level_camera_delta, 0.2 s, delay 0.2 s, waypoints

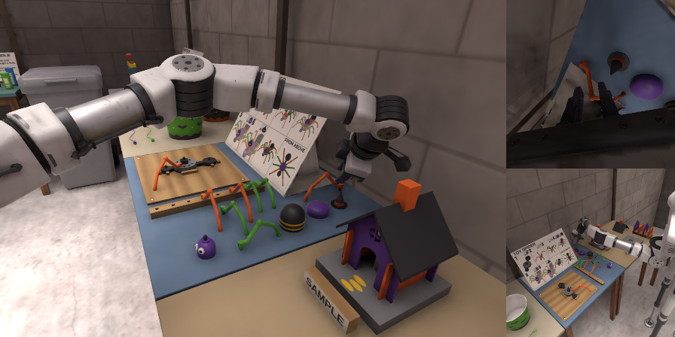R 224 332 641, -10 81 58, -28 54 -79, 26. Base. Camera 414, 0 45 89, 100 -1 0

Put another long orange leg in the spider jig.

R493538530510512503500 B500500500
